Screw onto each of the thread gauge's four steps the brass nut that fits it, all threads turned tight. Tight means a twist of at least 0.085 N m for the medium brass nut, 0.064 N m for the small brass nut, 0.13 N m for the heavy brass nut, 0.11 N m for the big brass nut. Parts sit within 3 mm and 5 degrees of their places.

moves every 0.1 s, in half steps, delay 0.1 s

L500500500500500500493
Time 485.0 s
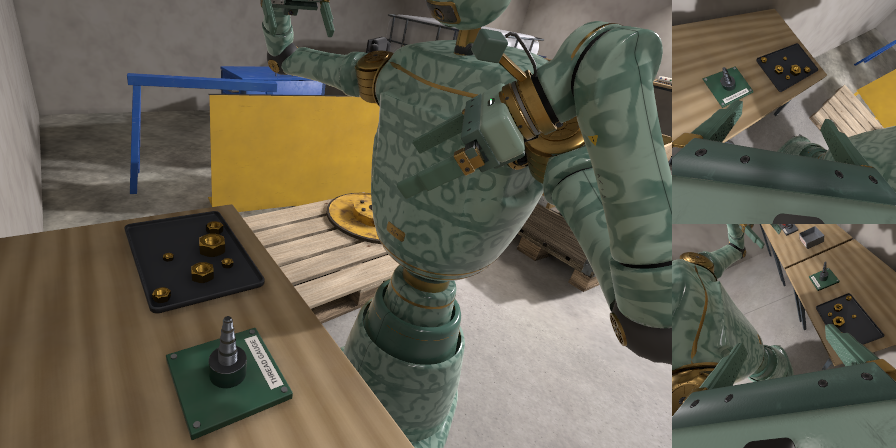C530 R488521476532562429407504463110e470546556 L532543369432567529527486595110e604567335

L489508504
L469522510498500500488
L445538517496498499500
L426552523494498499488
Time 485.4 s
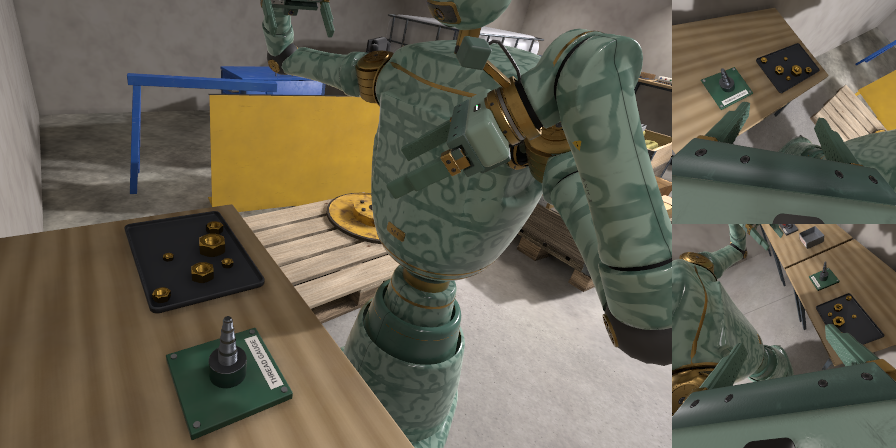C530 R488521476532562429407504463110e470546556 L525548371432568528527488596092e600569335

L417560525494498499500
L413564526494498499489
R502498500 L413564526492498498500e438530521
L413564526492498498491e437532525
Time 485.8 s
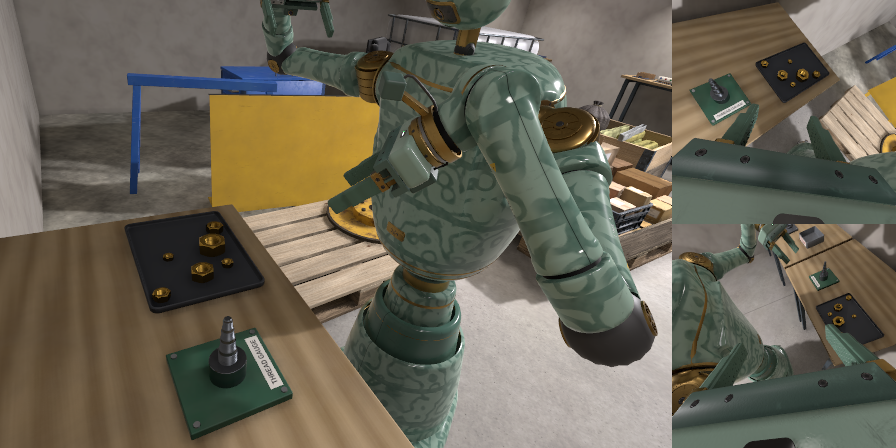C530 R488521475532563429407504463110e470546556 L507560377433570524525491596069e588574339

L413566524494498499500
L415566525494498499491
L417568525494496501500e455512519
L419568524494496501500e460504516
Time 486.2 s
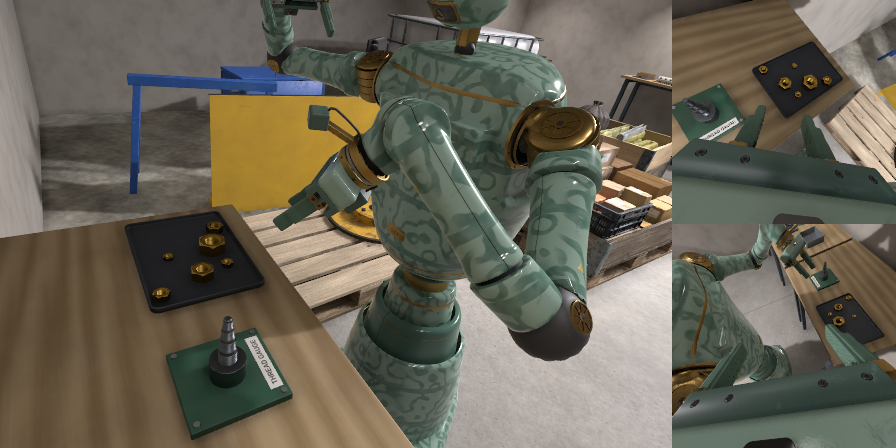C530 R488521476532562429407504463110e470546556 L489574382433572520524495597051e576579344

L422570522494498501500e460502516
L422572522494498499500e459500520
L422574522e458506526
L424576522496498501500e455506527
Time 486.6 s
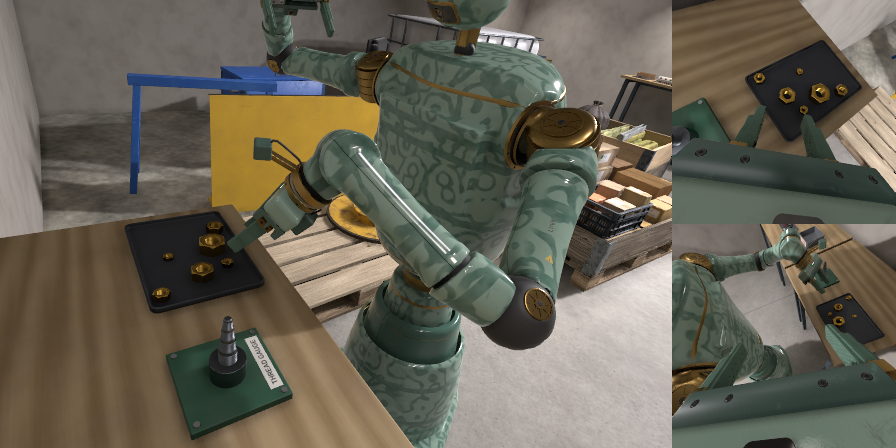C530 R488521476532562429407504463110e470546556 L472589387434573517523498597051e567579348

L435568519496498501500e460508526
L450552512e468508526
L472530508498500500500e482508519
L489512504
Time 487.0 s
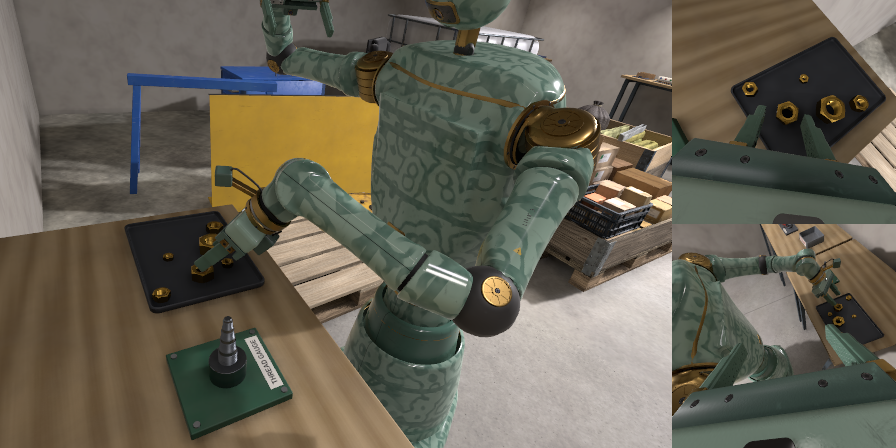C530 R488521476532562429407504462110e470546556 L461601391434573515522500598051e560581353

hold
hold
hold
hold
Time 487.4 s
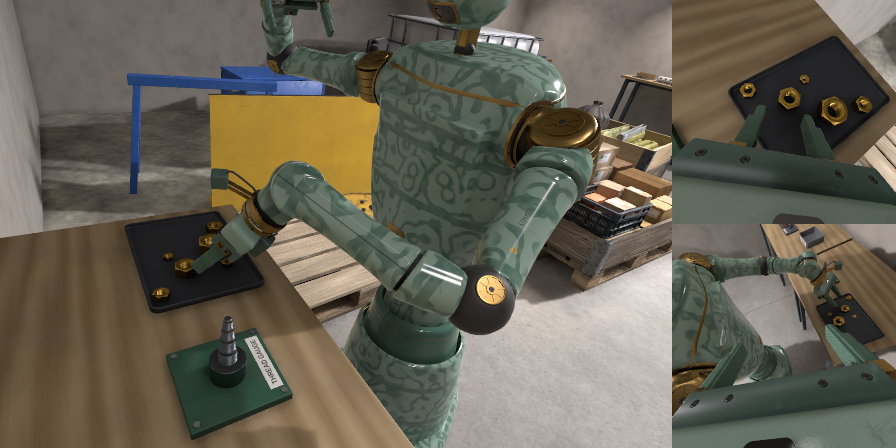C530 R488521476532562429407504463110e470546556 L460601391434573515522500598051e560581354

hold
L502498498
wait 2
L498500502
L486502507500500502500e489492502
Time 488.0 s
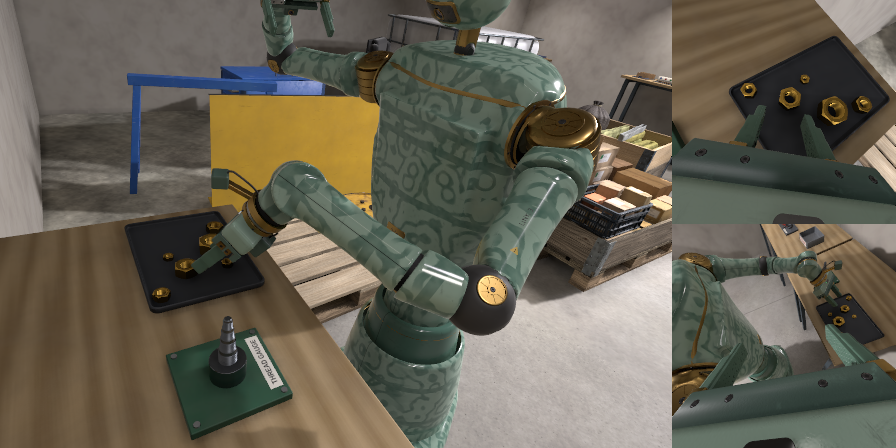C530 R488521476532562429407504463110e470546556 L460601390434573515522500598051e560581354

L472506515500502502500e480486506
L459512520501504504500e470492518
L454520523e467504530
L466528517500502502500
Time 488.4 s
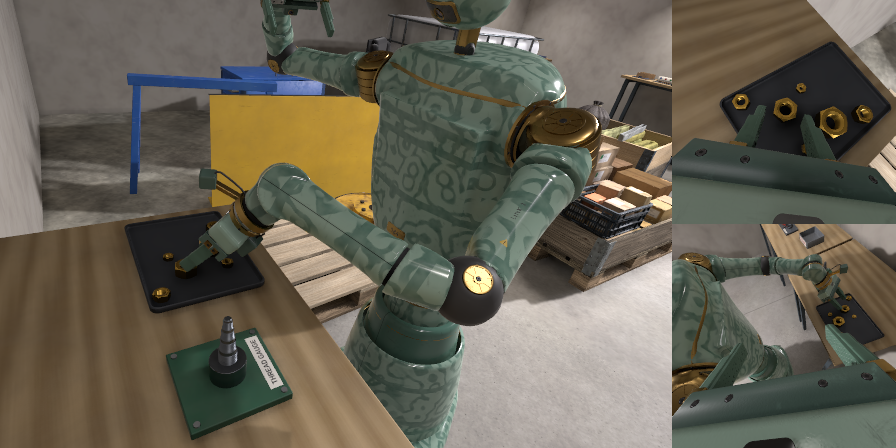C530 R488521476532562429407504463110e470546556 L452604394433572517524500597051e554579357

L480532508
L491528502
L496520501
L498510502
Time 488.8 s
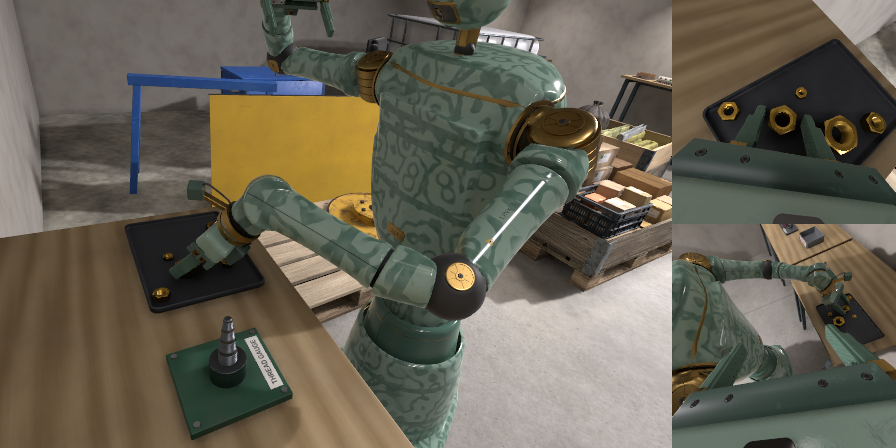C530 R488521475532562429407504463110e470546556 L449610395433572517524500597051e553582360

hold
L502498500
hold
L502498498500500500460
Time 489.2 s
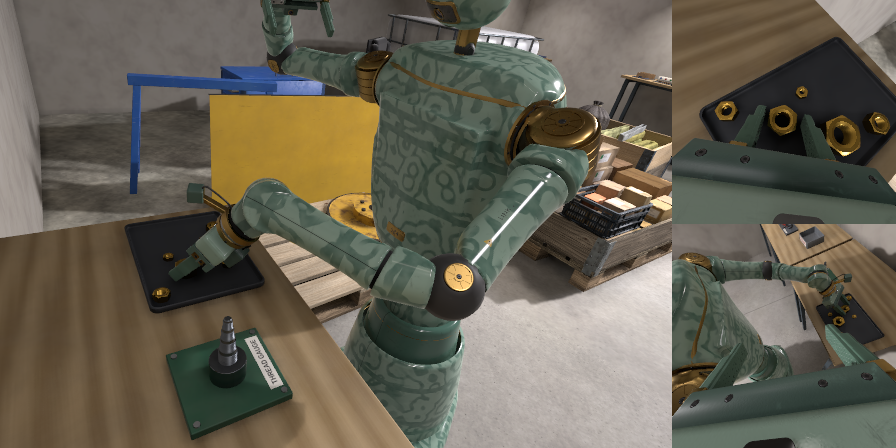C530 R488521476532562429407504463110e470546556 L449610396432572517524500597051e553582361

L500500500500500500460
L500500500500500500464
hold
L500496500
L500474500
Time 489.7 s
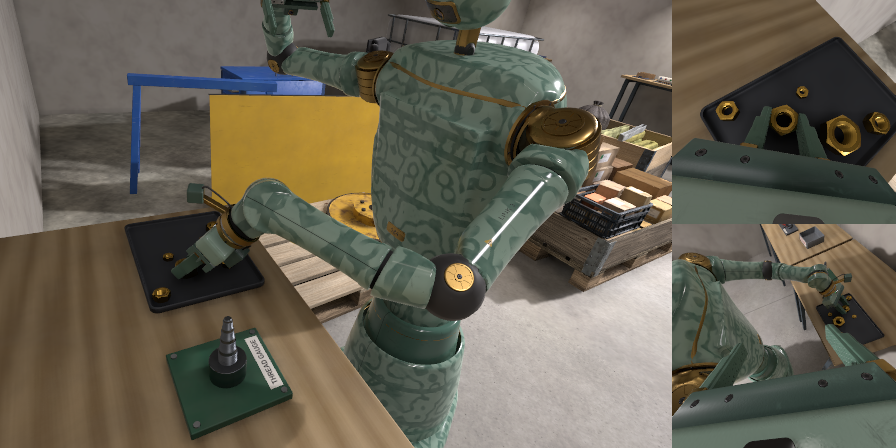C530 R488521476532562429407504463110e470546556 L449610395433572517524500597036e553582361

L502448498
L508422490500498500500
L517410479502492500500
L534418456500484498500e517452457
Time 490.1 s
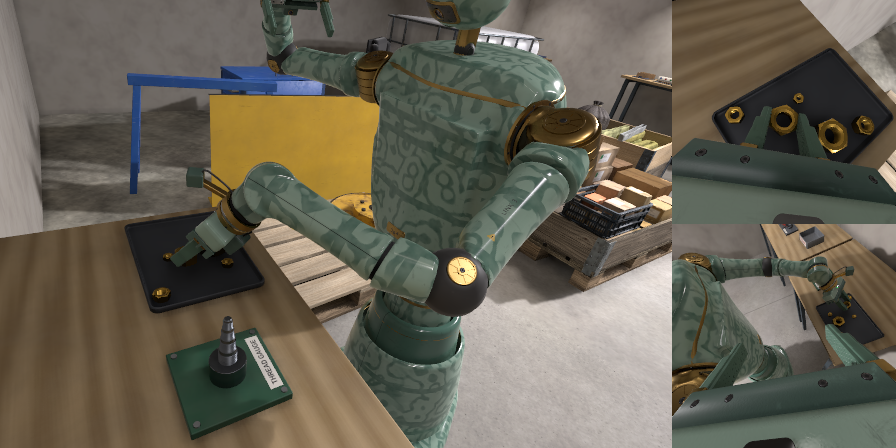C530 R488521476532562428407504462110e470546556 L450599394432572516523500597036e552575356

L551438433500476498500e538452445
L560452421500474498500
L563456417500472500500
L562462419500470500500
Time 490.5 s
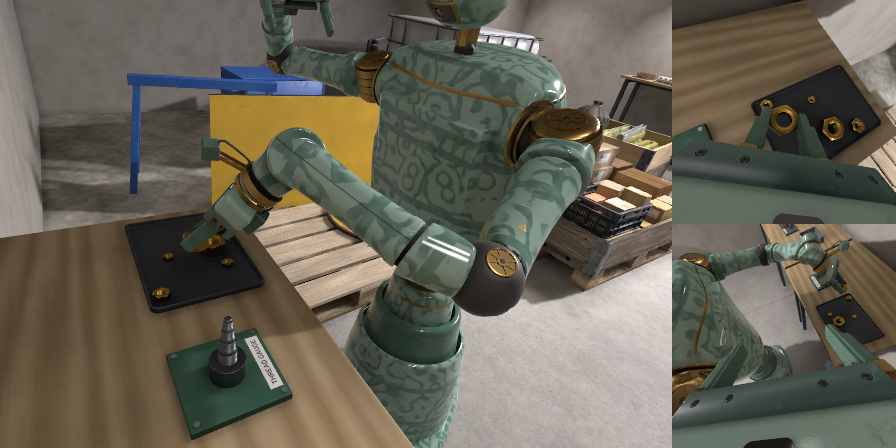C530 R488521475532562428407504462110e470546556 L461586380431572505507500600036e562567345

L565468418500470500500
L565474416500470500500
L568478412500470500500
L568488412500470500500
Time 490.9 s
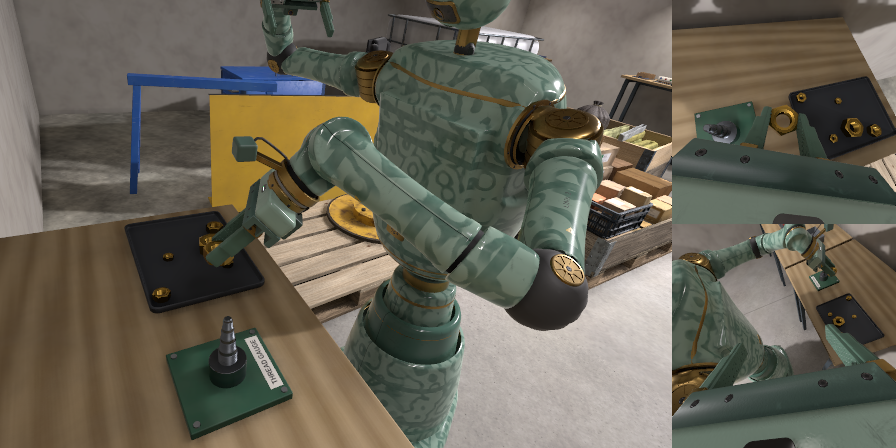C530 R488521476532562428407504462110e470546556 L474580363432572490485500599036e575563338

L565496416500470502500
L556502430498474502500
L541502452498482500500
L522500474500490500500
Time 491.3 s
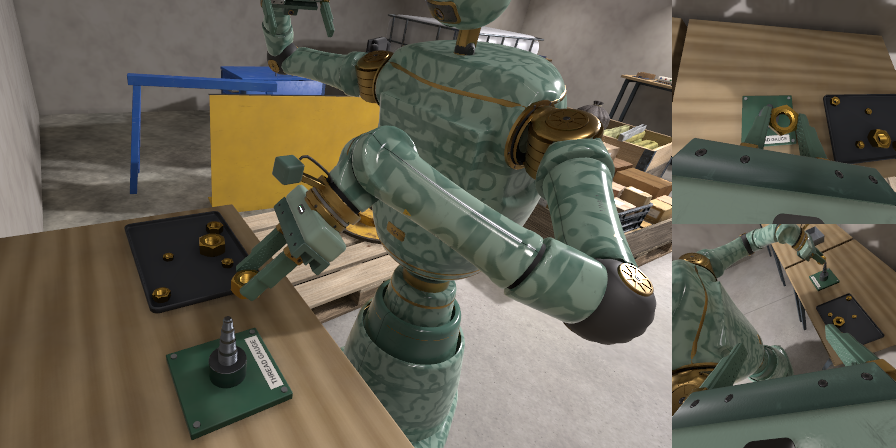C530 R488521475532562429407504462110e470546556 L486579347434572476466500594036e587562334

L506500491
hold
hold
hold
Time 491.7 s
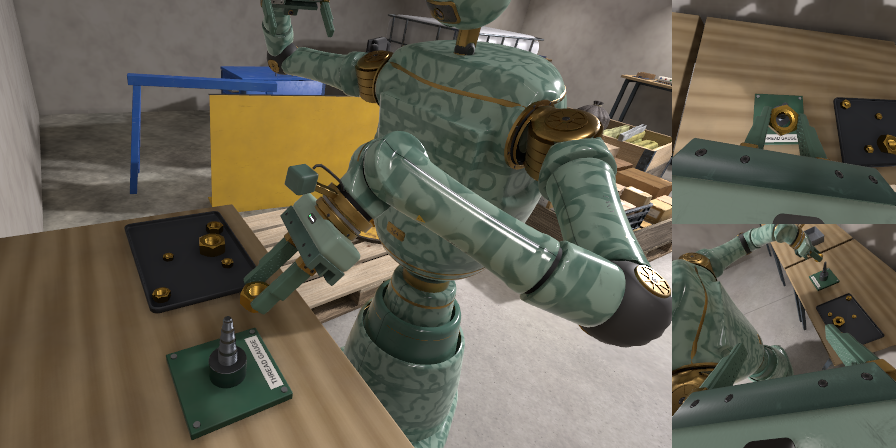C530 R488521475532562429407504462110e470546556 L488579344435572475464500593036e588562334

hold
L488502497
L475506495
L461514492
L459522489498500500500e466502507
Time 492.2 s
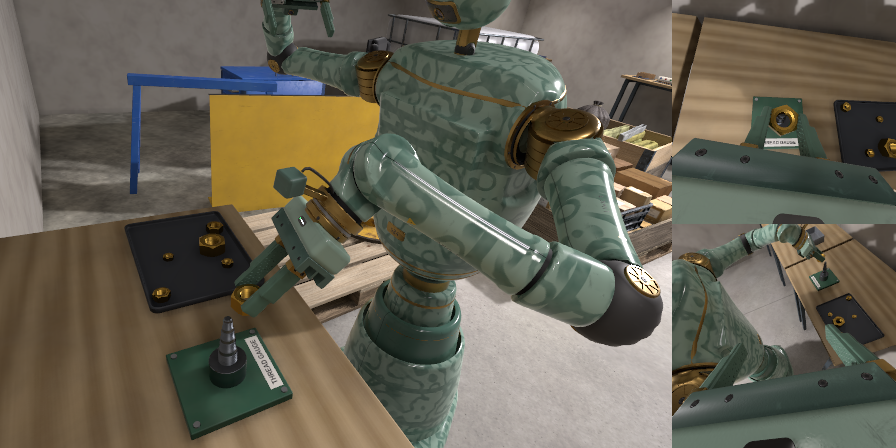C530 R488521475532562429407504463110e470546556 L482581343435572475464499593036e584563335

L473532492e481500504
L490542498e499510504
L502548500500500500500
L504548501
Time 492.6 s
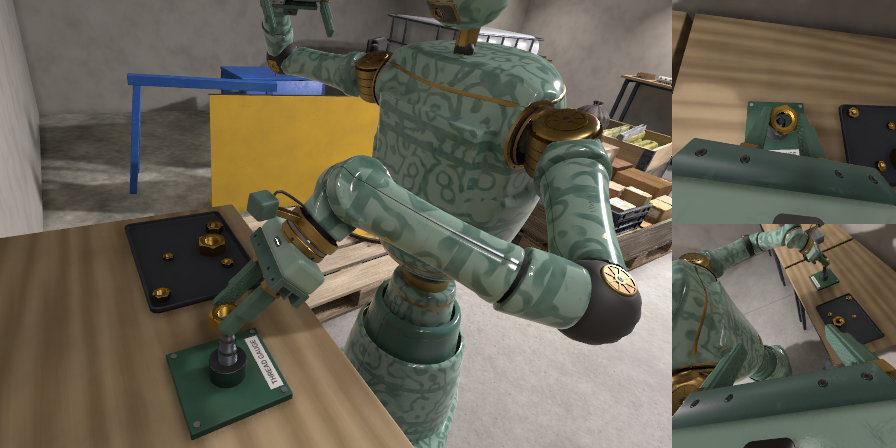C530 R488521476532562429407504462110e470546556 L479590342435572475464500593036e582565336

L502540500
L502528502
L502514500
hold
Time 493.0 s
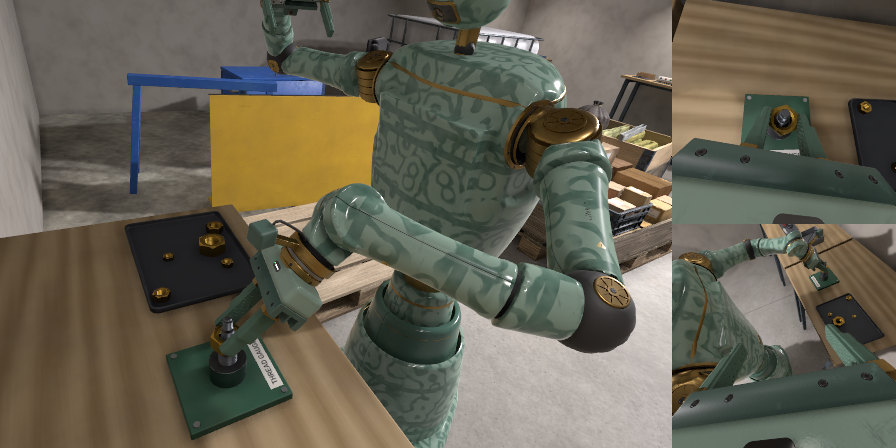C530 R488521475532562429407504463110e470546556 L479596342435572475464500593036e583568337

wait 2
L502500502
L502504502
L500508500
L500510502
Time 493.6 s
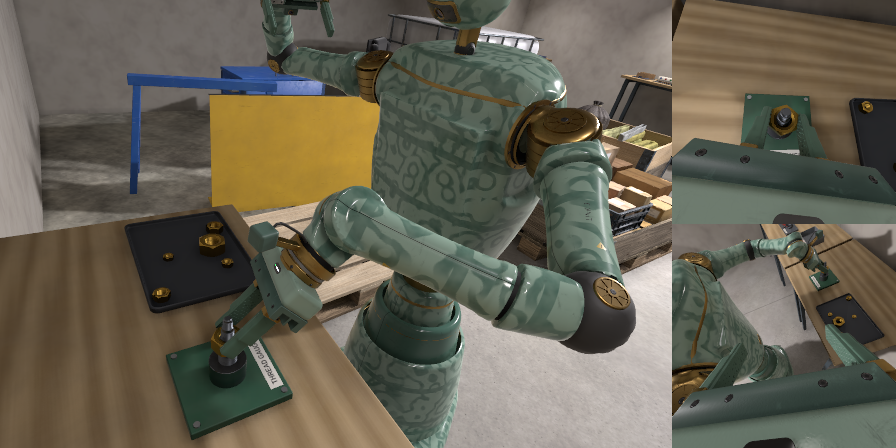C530 R488521475532562429407504462110e470546556 L479597342436572474463501593036e584568337

L500508502
L501508504
L500498502500500500500
hold
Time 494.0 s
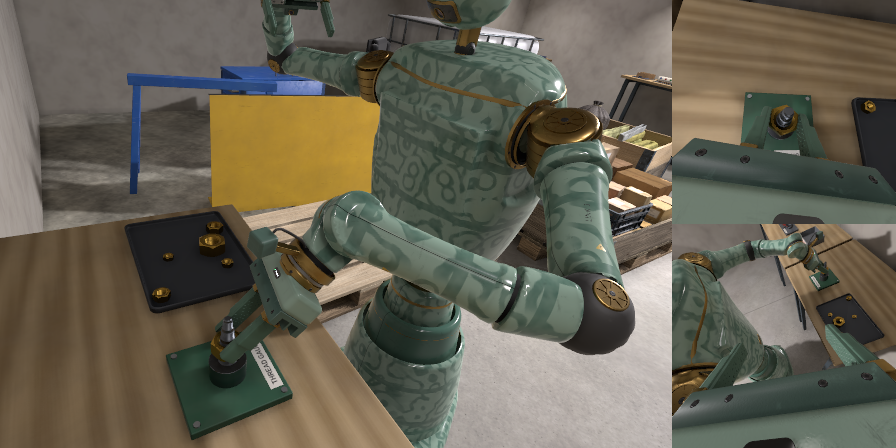C530 R488521476532562429407504462110e470546556 L479598342436572475463500593036e584569337

L499498504
hold
hold
hold
L500498502500500500500
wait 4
L500498500
hold
hold
hold
L500498500500500500514
hold
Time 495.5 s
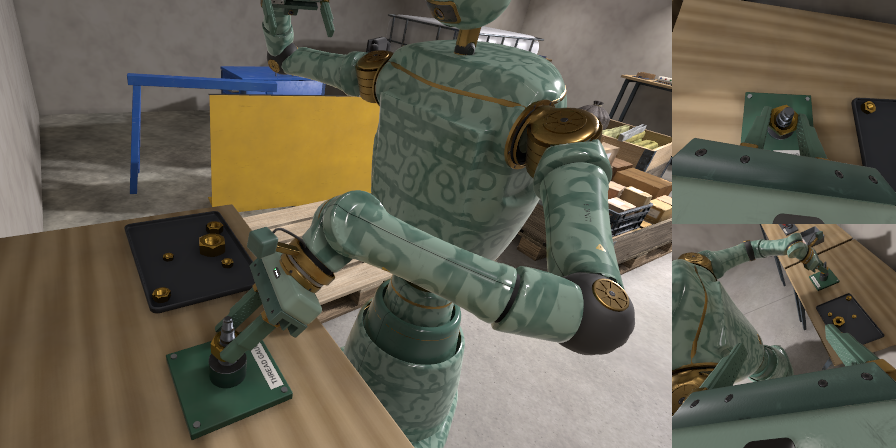C530 R488521476532562429407504463110e470546556 L479598342436572474463500593036e584569337

hold
hold
L502500502503496497500
L501500504509482486500e467478501
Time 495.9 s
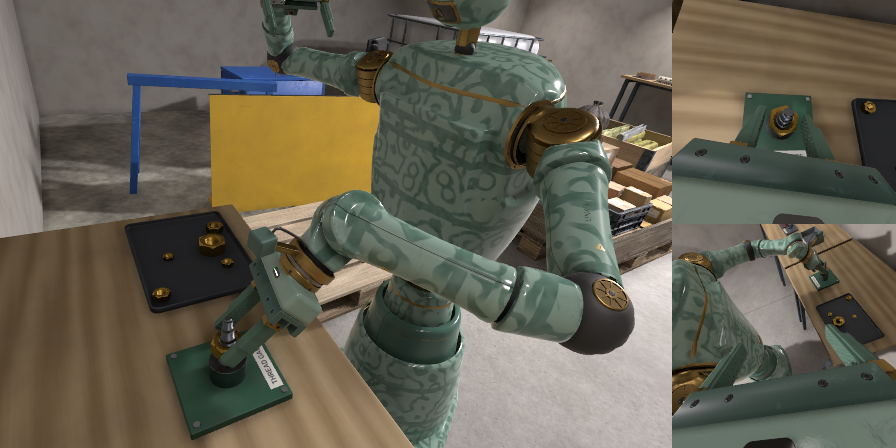C530 R488521475532562429407504463110e470546556 L479598342437573474462499592050e583569337

L501500504518462475500e438450501
L502500502528438467500e415418506
L504502501534422464500e409404515
L506498499535414471500e414420527
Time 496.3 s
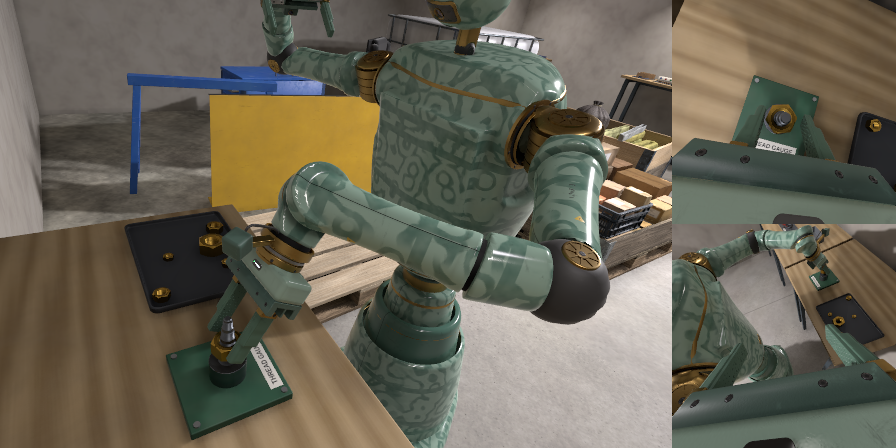C530 R488521476532562429407504463110e470546556 L479599343467589471428496569050e567554339

L506498499535412479500
L506498501537410488500
L505502503536410493500
L503502503531408498500
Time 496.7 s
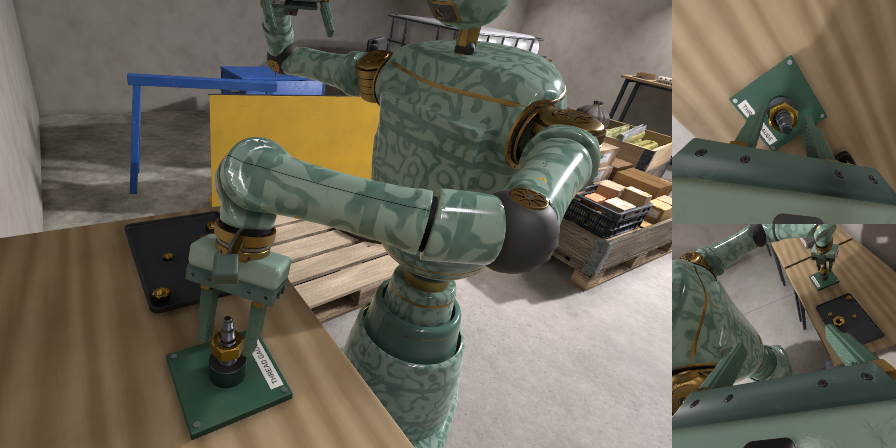C530 R488521476532562429407504463110e470546556 L480599343494599484401495509050e556549345

L501502504526406502500
L502502502518404502500e488504510
L502502500510404502500
L502500500506400501500
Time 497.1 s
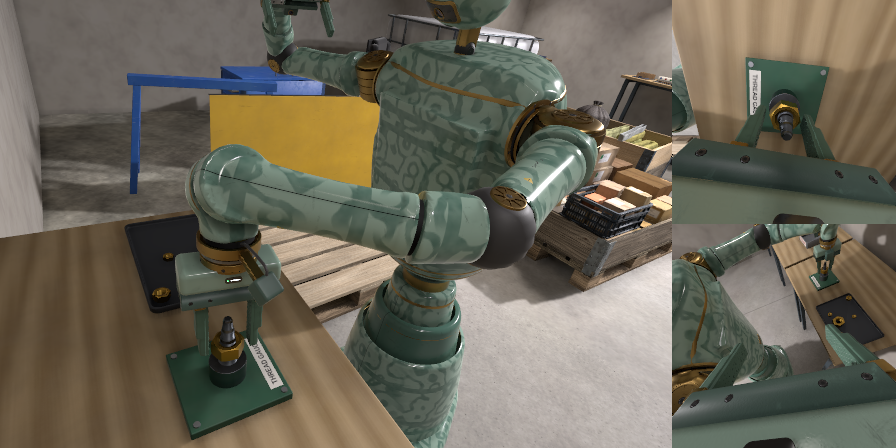C530 R488521476532562429407504463110e470546556 L480599343500600498418498442050e553550348

L502500502504400501500e498500502
L500498500502402502500
L500498500500400502500e500498500
L502500500500400500500
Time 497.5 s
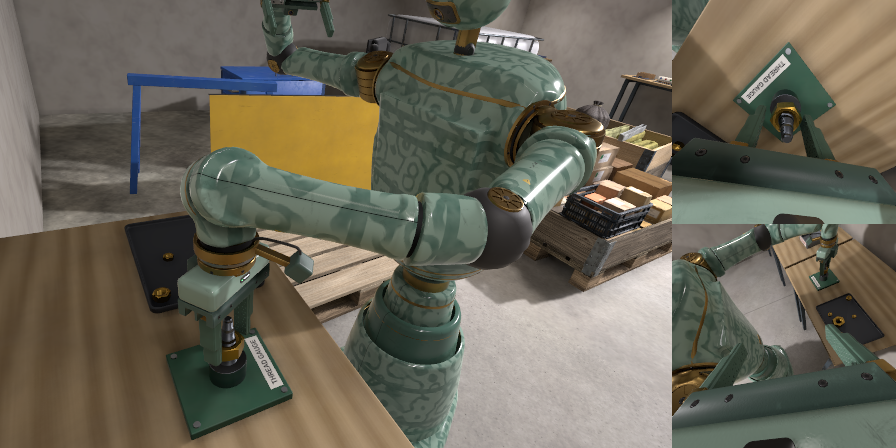C530 R488521475532562429407504463110e470546556 L480600343500600500478500402050e552551348

L502498500498408500500
L502500500498424500500
L500500500500448502500
L502500500500474502500
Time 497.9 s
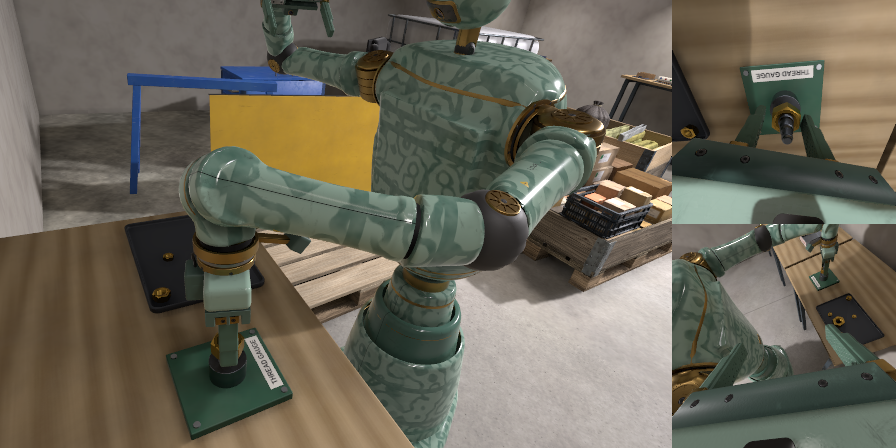C530 R488521476532562429407504462110e470546556 L480600343500600500532500405050e552552348

L502498500500492500500
hold
hold
L498502498500502500480
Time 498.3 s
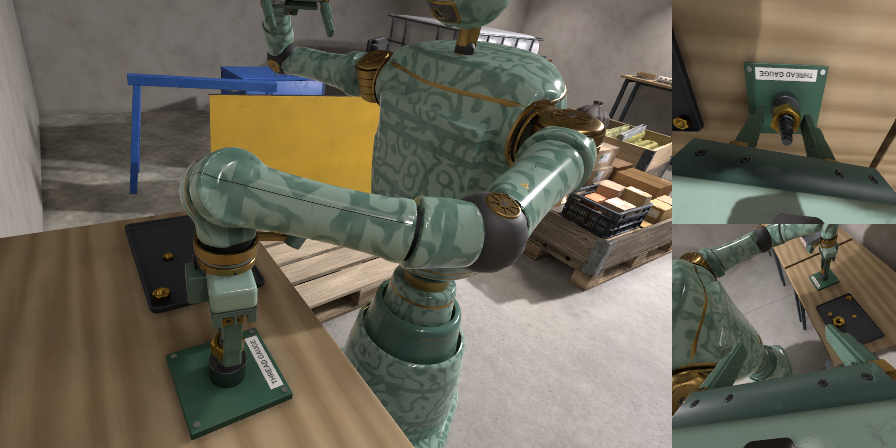C530 R488521476532562429407504463110e470546556 L480600343501600500536500407050e552552348

L497504495500508500500
L499502496500524500500
L500502500500546500500
L500502500500576500500
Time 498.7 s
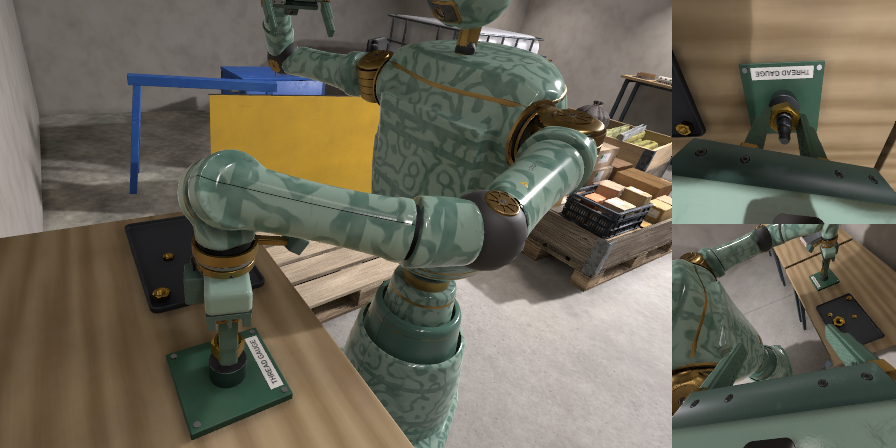C530 R488521476532562429407504462110e470546556 L480600342500600500519500402036e552552348

L500502500500602500492
L498502500502614498500
L498502500500614498500
L498502500500616498500
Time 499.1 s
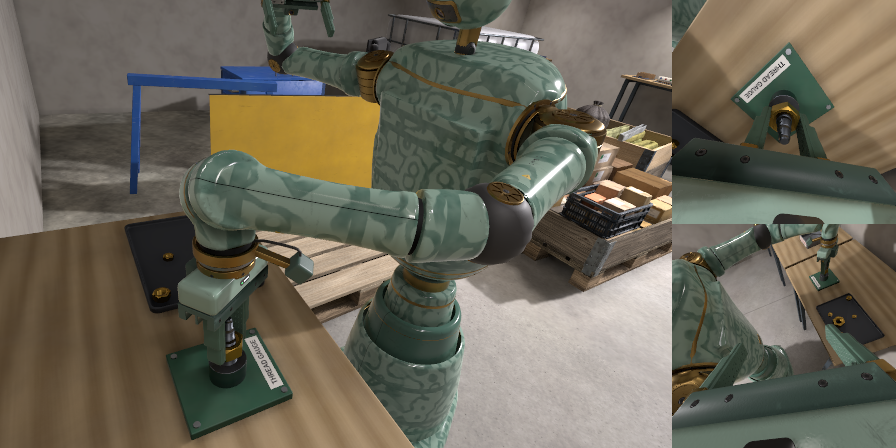C530 R488521476532562428407504462110e470546556 L480600342500600500445500417036e552549348

L498500500500614498500
L498500500500616498500
L498500500500616498500
L498500498500614498500
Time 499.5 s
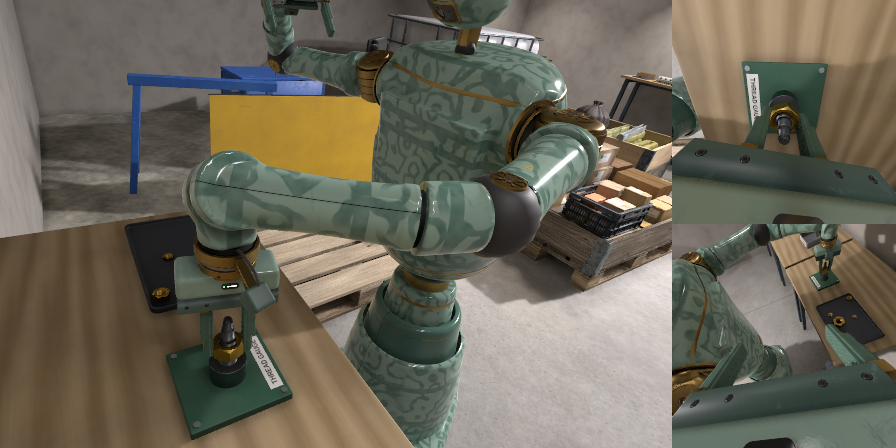C530 R488521476532562429407504462110e470546556 L480600343499600500403499475036e552546347

L498500498500614498500
L498500498501612496500
L498500498501614496500
L498500498500614498500
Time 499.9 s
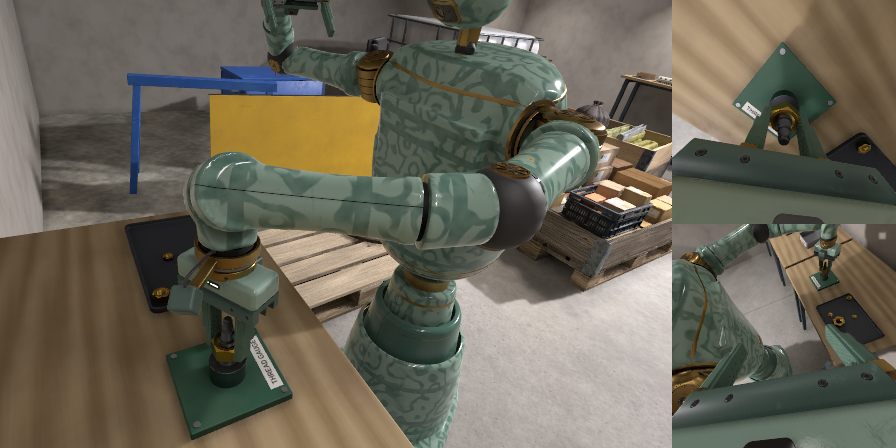C530 R488521476532562428407504463110e470546556 L480600343499600500423499564036e553543347

L497500497498614498500
L497500497498614498500
L497500497498616498500
L497500497498614498500
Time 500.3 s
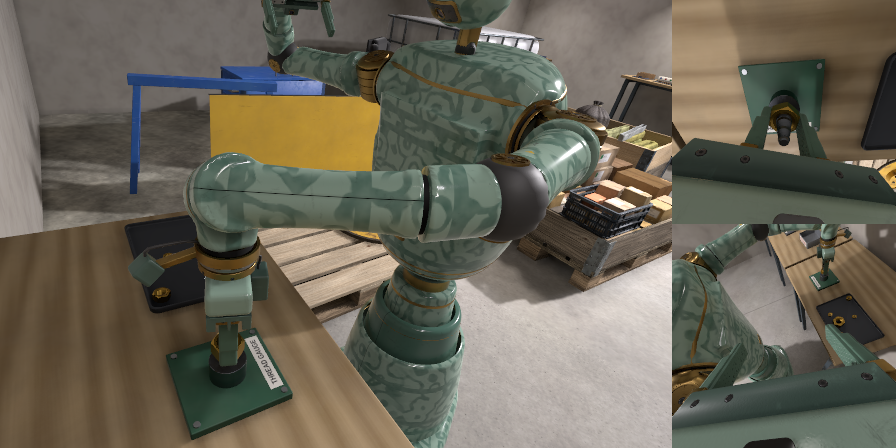C530 R488521476532562428407504462110e470546556 L480601343499600501497499600036e552540347

L497500497498612498500
L497498497498616498500
L497498497500616498500e497498503
L497498497500614498500
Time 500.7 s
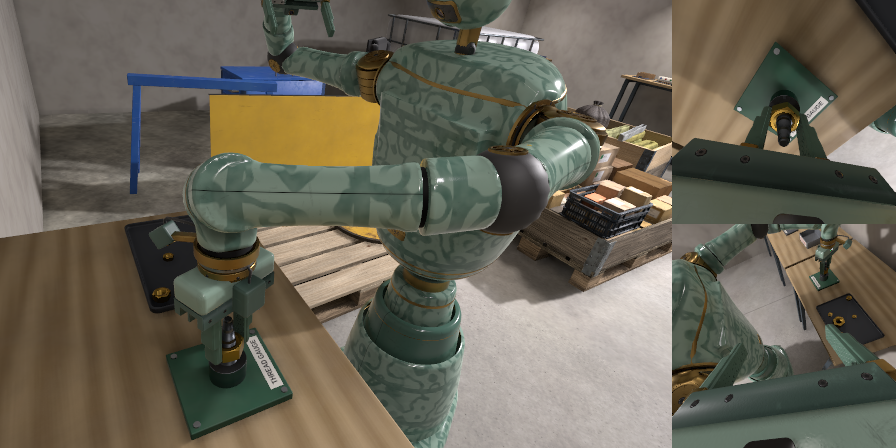C530 R488521476532562428407504462110e470546556 L480601343500600501572500570036e552539347

L497498497500614498500
L497498497500612498500
L497498497500606498500
L497498497500570498500
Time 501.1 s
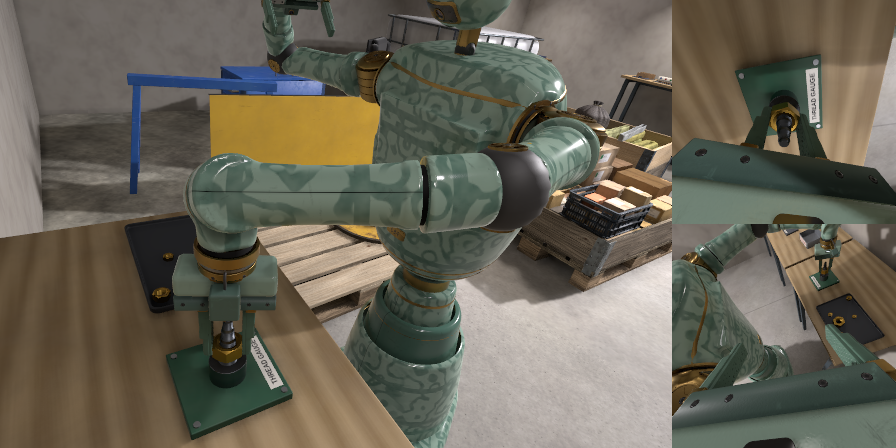C530 R488521476532562428407504462110e470546556 L480601343500600501600500496036e552538348

hold
L497498497498504500500
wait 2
L500500500500500500500
hold
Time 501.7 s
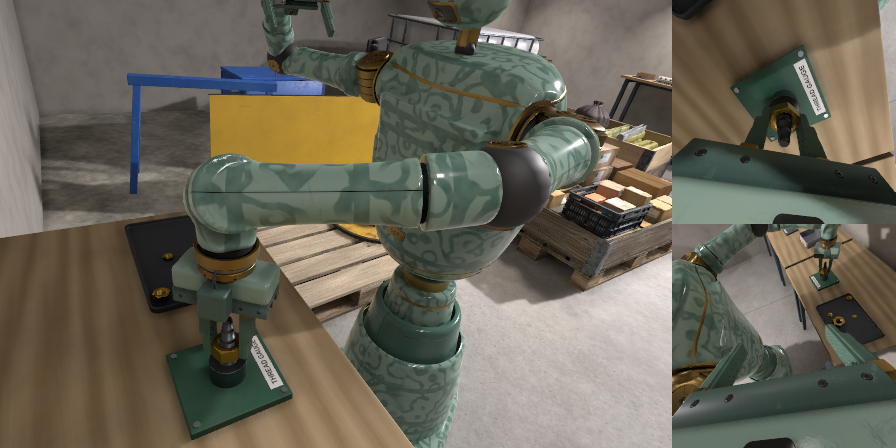C530 R488521476532562429407504462110e470546556 L480601343500600501599500484036e552537348

hold
hold
L500500500500500500500
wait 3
L500500500500498500514
L498498500498486500500
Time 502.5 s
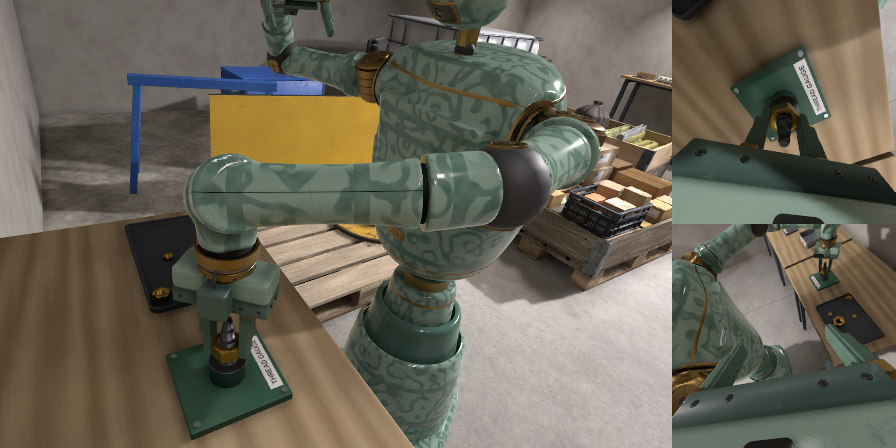C530 R488521476532562429407504463110e470546556 L480601343500600501599500484036e552537347

L498498498498470500500
L500498498500436500500
L500498500500404502500
L500498500500388502500
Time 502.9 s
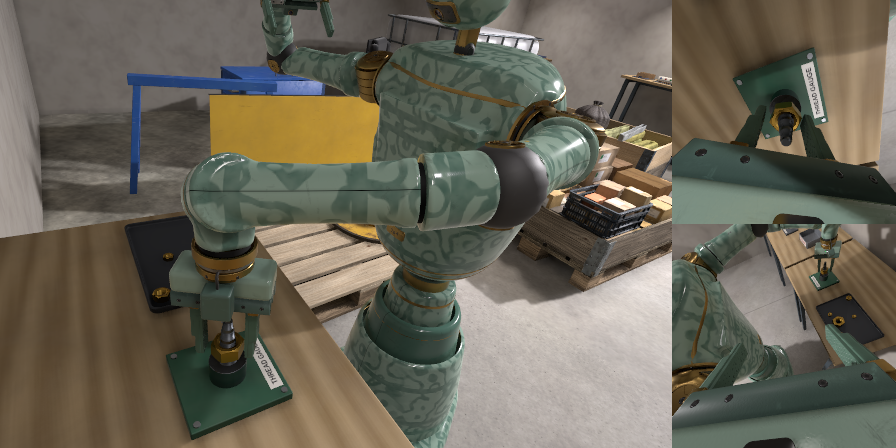C530 R488521476532562429407504463110e470546556 L480601342500600500598500518050e552538348

L502500500500386502500
L502500500500386502500
L502500500500386502500
L500498502500386502500
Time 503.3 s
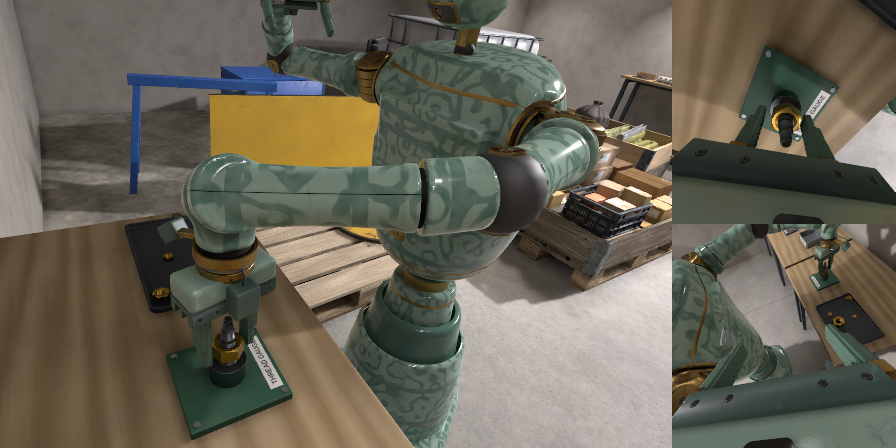C530 R488521476532562429407504463110e470546556 L480601342500600500553500585050e552539347

L500500500500386500500
L500498500500384500500
L502500500498386502500
L502500502498386502500
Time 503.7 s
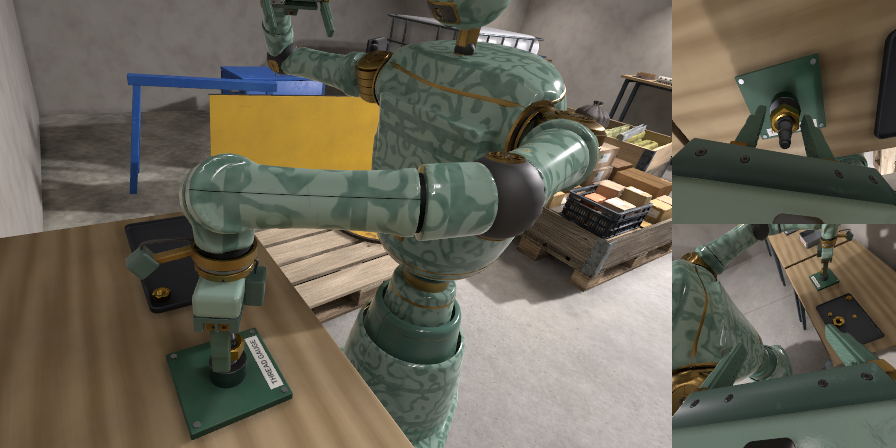C530 R488521476532562429407504463110e470546556 L480601342500600500473500596050e552541347

L502500502500386502500
L500498500500386502500
L502500500500384502500e500518498
L502500500500386500500
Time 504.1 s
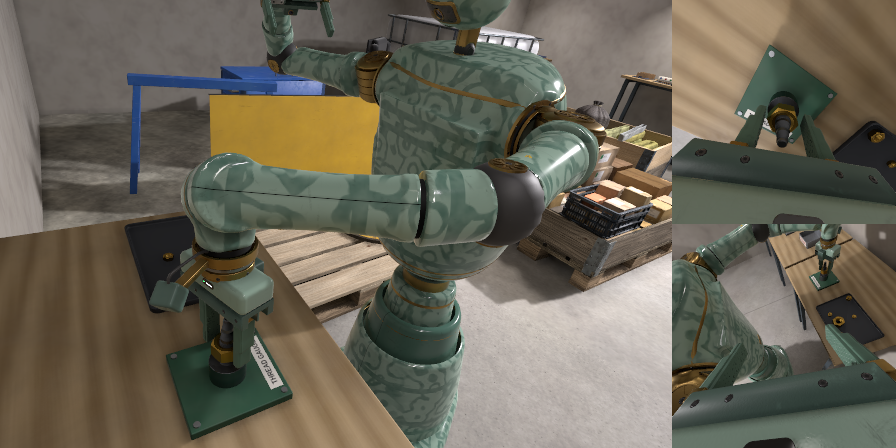C530 R488521476532562429407504463110e470546556 L480601342500600500410500544050e552544347

L502500500500386500500
L502500500498386500500
L500500502498386502500
L500498502498388502500
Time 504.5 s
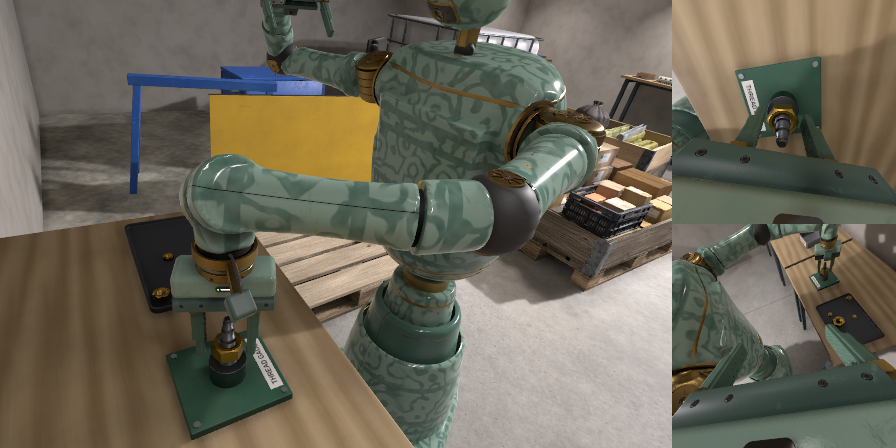C530 R488521476532562429407504463110e470546556 L480601342500600500404500473050e552546347

L502500500500388502500
L502500500500384502500
L502500500500386502500
L502498502500386500500
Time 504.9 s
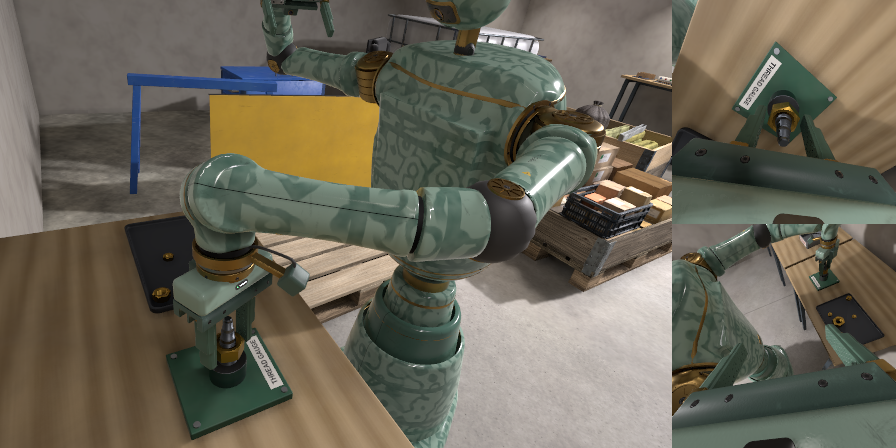C530 R488521475532562429407504462110e470546556 L480601342500600500465500406050e552549348

L500498502500390500500
L502500502500420500500
L502500500500454500480e500514502
hold
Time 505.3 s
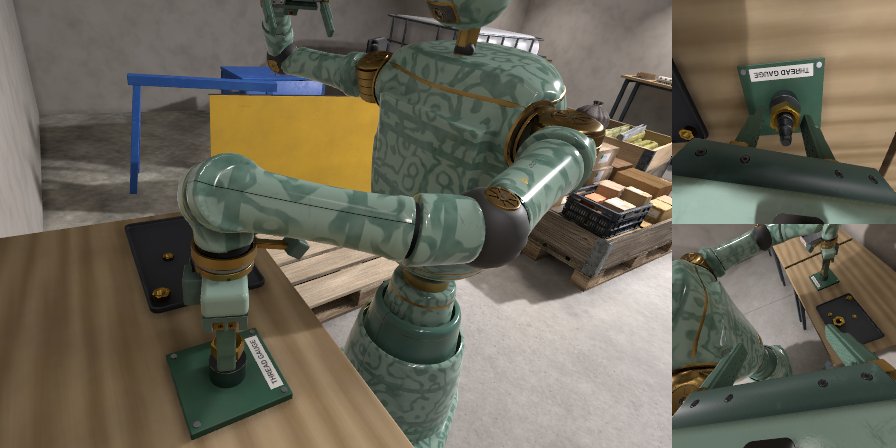C530 R488521476532562429407504463110e470546556 L480601343500600500531500405050e552552348

L502498500500502500500
L502498502500524500500
L502498502500548500500
L502498500500578500492
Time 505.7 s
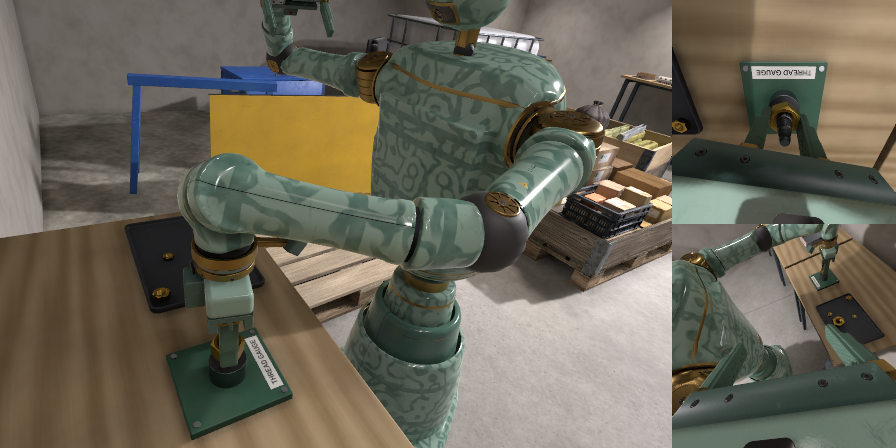C530 R488521475532562429407504463110e470546556 L480601342500600500524500403036e552552348

L502498500500600500500
L502498500500614498500
L502498500500616498500
L500498500500614498500
